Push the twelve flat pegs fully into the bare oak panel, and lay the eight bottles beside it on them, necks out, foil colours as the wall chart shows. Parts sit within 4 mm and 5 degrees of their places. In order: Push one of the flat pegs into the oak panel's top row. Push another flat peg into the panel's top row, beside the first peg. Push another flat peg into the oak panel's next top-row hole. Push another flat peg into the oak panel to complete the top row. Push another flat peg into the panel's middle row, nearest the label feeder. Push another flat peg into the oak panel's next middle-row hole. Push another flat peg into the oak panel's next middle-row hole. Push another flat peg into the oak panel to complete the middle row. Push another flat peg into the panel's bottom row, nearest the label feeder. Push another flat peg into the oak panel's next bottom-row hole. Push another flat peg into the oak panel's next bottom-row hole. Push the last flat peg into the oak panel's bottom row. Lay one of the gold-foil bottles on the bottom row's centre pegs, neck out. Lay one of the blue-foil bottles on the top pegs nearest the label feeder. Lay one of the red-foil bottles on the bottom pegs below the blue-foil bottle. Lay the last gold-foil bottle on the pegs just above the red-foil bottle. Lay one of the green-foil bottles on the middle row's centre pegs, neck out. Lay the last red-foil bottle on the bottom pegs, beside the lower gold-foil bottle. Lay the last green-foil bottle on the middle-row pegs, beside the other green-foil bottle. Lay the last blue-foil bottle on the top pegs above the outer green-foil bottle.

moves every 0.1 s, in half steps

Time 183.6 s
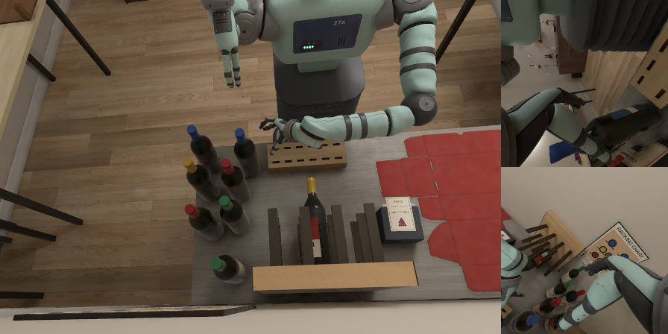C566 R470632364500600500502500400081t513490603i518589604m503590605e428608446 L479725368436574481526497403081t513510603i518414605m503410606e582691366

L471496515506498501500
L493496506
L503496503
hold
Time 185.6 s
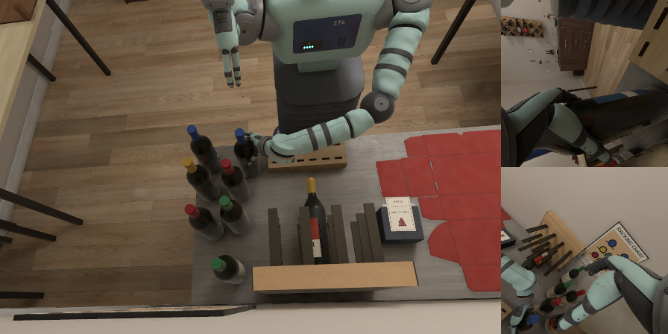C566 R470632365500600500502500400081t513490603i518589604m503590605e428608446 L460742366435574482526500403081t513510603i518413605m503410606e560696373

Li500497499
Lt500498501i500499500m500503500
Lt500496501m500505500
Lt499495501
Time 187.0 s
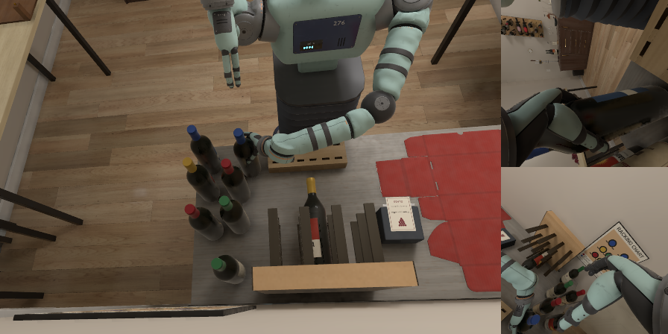C566 R470632364500600500502500400081t513490603i518589604m503590605e428608446 L460740365436574482526500404069t516500606i519417606m504420606e560695373

L511424502493500497500t497475500m500512499e517444476
L521406501487500495500t495476500i499518502e522430472
L531396501479500490500e522414472
L535400500473502488500e522402479
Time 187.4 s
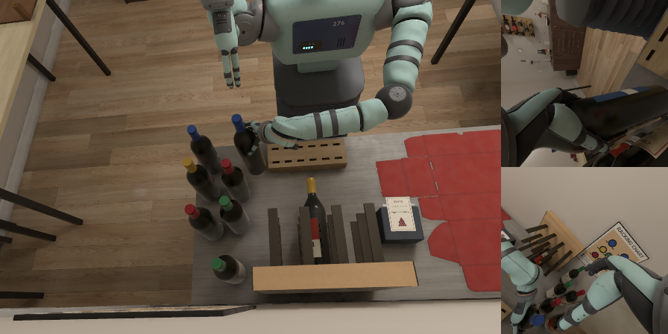C566 R470632364500600500502500400081t513490603i518589604m503590605e428608446 L464722364440575473526486404069t515500606i519418606m504420606e565680367

L536414498470504486500e513402487
L538422495468506485500e515408494
L540428495468508487500t494476500m500511499e514416499
L543430492468508487500e519420504
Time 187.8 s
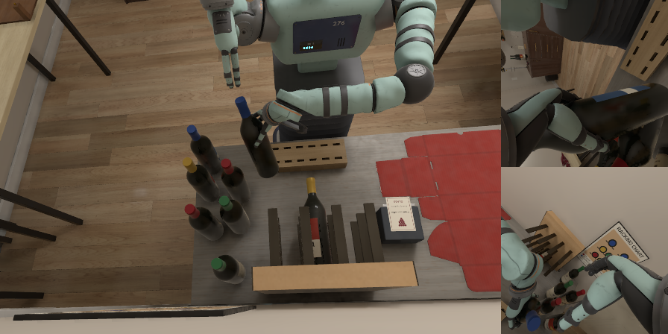C566 R470632364500600500503500400081t513490603i518589604m503590605e428608446 L473707362446573458519462409069t515500606i519418606m504420606e570660365

Re498496498 L549434491468510487500e522424507
L551434490466510487500e525426511
L553440490466510487500e527436512
L555442488466508487500t493477500m501513499e532442513
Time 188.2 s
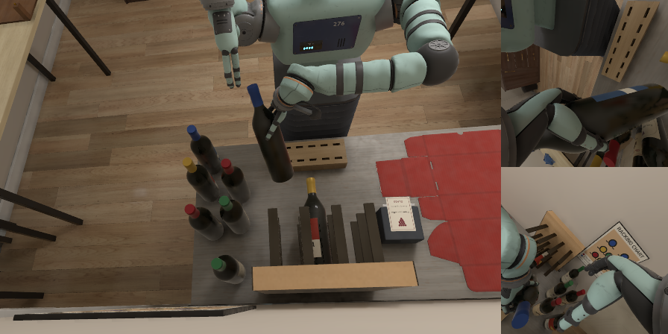C566 R470632364500600500503500400081t513490603i518589604m503590605e428609446 L483695359448566445509440420068t515499606i518417606m503419605e577646367

L556444485467508489500e537442516
L558448483465510490500e537446518
L559454480465510490500t492477500e541456517
L563458478463508490500e545464516
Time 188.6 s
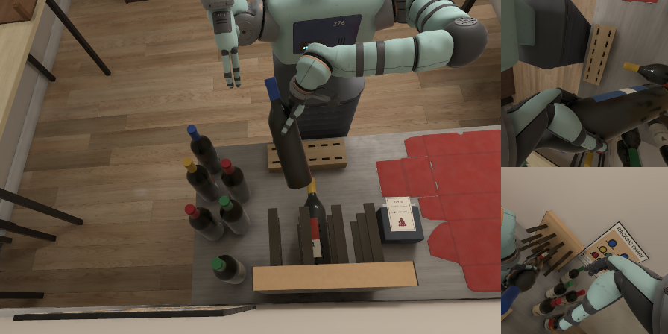C566 R470632364500600500503500400081t513490603i518589604m503590605e428608446 L496686354448555434499423436069t514499606i518417606m504419605e586635370

L564464475463508490500e549472516
L565470471463510492500t492479500e551480515
L565478469463510492500e555488514
L566486466461508492500e556500512
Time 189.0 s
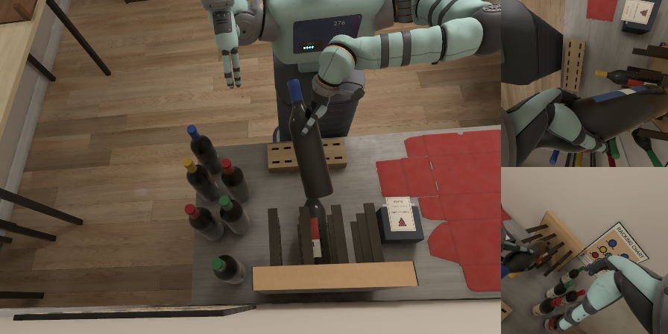C566 R470632364500600500502500400081t513490603i518589604m503590605e428608446 L509681347445540426491410458069t513498606i518416606m503418605e598631373

L566494465462508494500e558510509
L563498463464508494500e559516509
L563504461464508496500e559530507
L562512459462510496500i500520503m502516500e561538509
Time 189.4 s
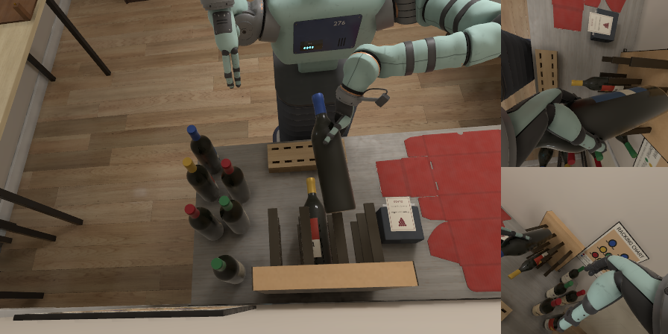C566 R470632364500600500503500400081t513490603i518589604m503590605e428608446 L523683338441522422486402483069t512498606i518416605m503417605e612636374

L566516456467510497500
L565520454473508498500
L555518461481504498500
L541512472487502499500
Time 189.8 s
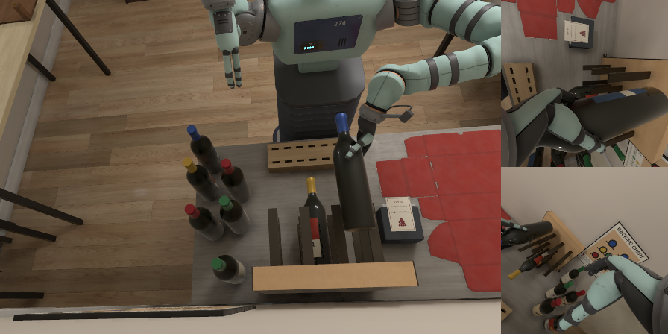C566 R470632364500600500503500400081t513490603i518589604m503590605e428609446 L535688328437511423484401498069t511498606i519414605m503417605e625646377

L522504487
hold
Lt496481500i499522503
hold
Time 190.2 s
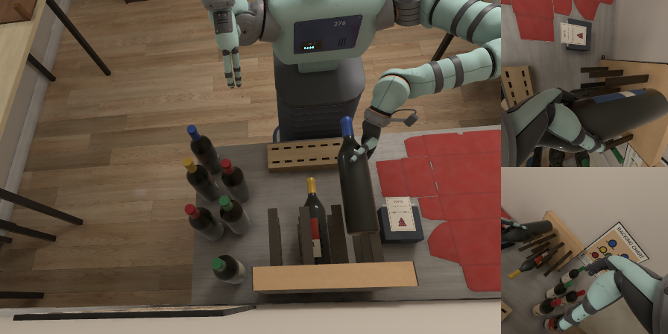C566 R470632364500600500502500400081t513490603i518589604m503590605e428608446 L537689327437511423484401499069t511498606i519415605m503417605e627647378

L501492504494500499500
hold
L503500493492500502500
L501518475490498500500
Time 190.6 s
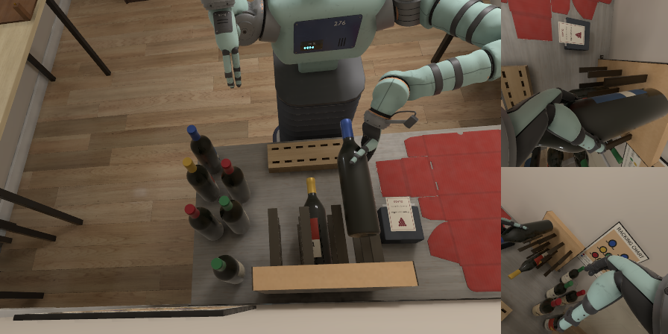C566 R470632364500600500502500400081t513490603i518589604m503590605e428608446 L537691325437509423484401501069t511498606i518415606m503417605e627648378

L499528461
L499530451494500499500
L499522451t497481501m502517500
L501510461494500501500
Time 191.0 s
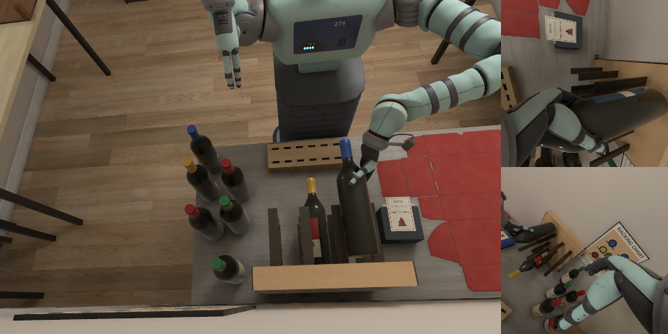C566 R470632364500600500502500400081t513490603i518589604m503590605e428608446 L537698313437508423484401503070t511498606i518415606m503417605e624655374

L504500470
L502498481492500500500t497481501i499521503
L500502492496500499500t498490501i499511503m501509501
L502506498t500499500i501500500m500501500
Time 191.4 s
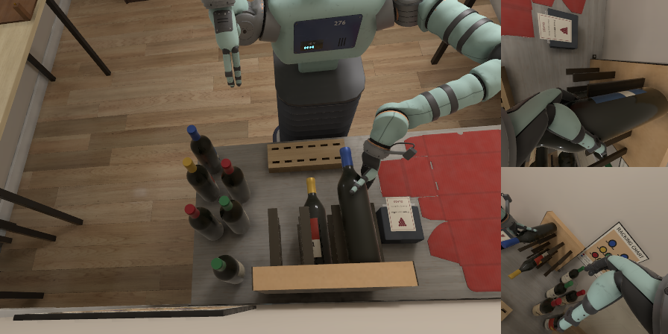C566 R470632365500600500503500400081t513490603i518589604m503590605e428609446 L537700310437508423484401503072t511500606i518413605m502416606e623657373

L500506498t501500500m500499500
L500502498496500501500t501501500i500501500m501499500
Lt501502499i500501500m501499500
Lt500503499i500500501m500498500
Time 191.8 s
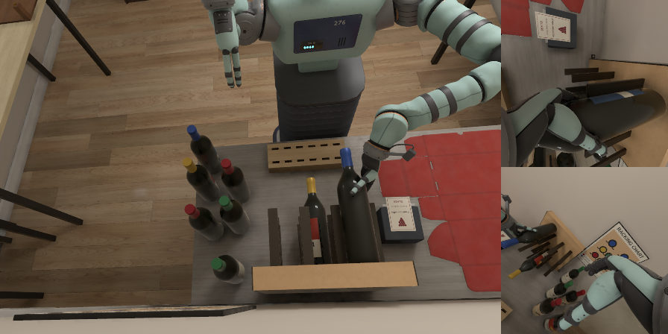C566 R470632364500600500503500400081t513490603i518589604m503590605e428608446 L537701309437506422485401505076t511501606i518412604m502413605e623658373

hold
L499500506502502500500t500502500
L499500506504502499500
L499500506504502499500
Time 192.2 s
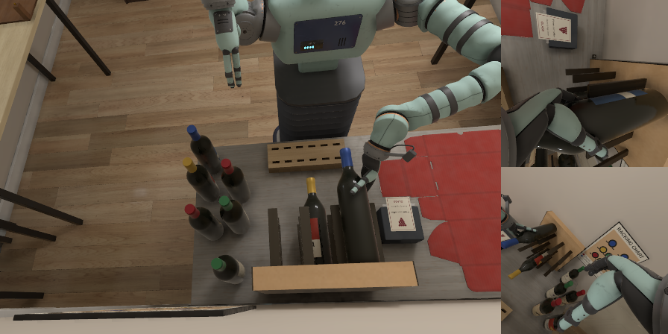C566 R470632364500600500502500400081t513490603i518589604m503590605e428608446 L537701309436508423484401503079t511504605i519412605m502412605e623658373

L499498506504502501500t500499500
hold
L501498504500500500500i499500500
Lt500499500
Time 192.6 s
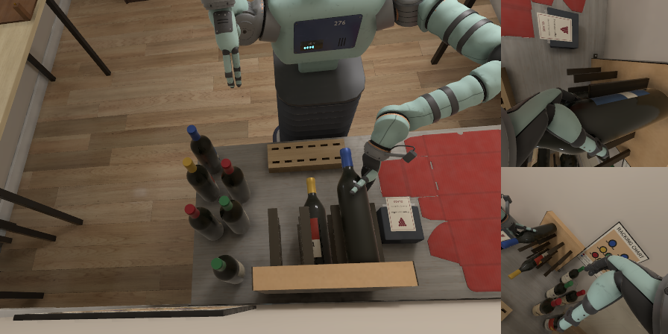C566 R470632364500600500502500400081t513490603i518589604m503590605e428608446 L537701310436508424484401502078t511503605i519412605m502412605e624657373

hold
hold
L521494528
L541492554
L542492575504500499500t500503500i500499500m501498500
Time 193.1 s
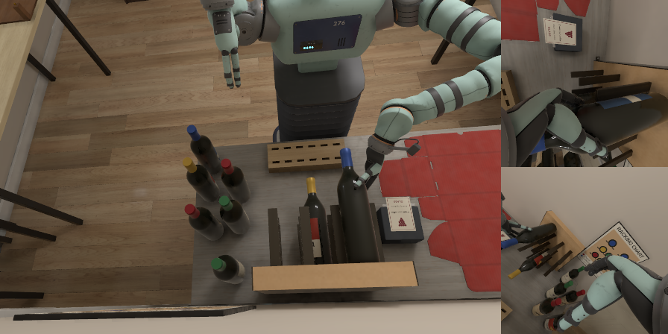C566 R470632364500600500503500400081t513490603i518589604m503590605e428608446 L541701315436508424484401502078t512502605i518412605m502412605e629657377

L530492586508498500500t501506499
L502496582518496500500t501506499
L475500571531496499500t501505499
L466502559535494500500
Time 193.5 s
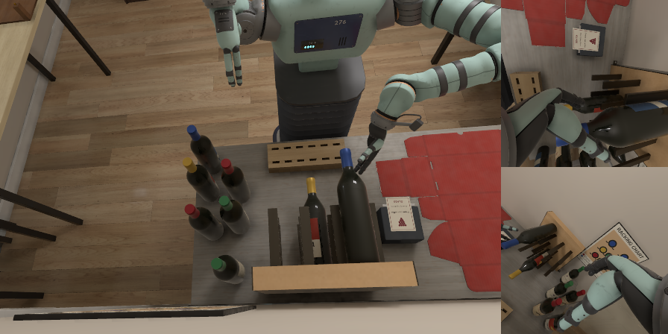C566 R471632365500600500502500400081t513490603i518589604m503590605e428608446 L543701333438519424485402488081t512509604i518412605m503411605e632651380

L466500551535494502500
L466498547535494502500
L467498546536494504500
L465500545535494508500
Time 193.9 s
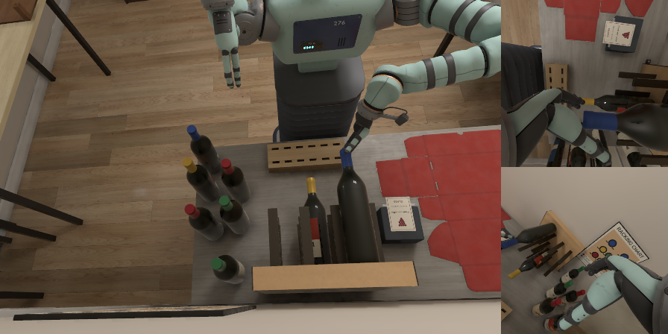C566 R470632364500600500502500400081t513490603i518589604m503590605e428608446 L535702343441537428488408462081t512510603i518412605m503411605e625646377

L461498544535494510500
L458498540535494510500
L455500537531494511500
L452500533530492514500
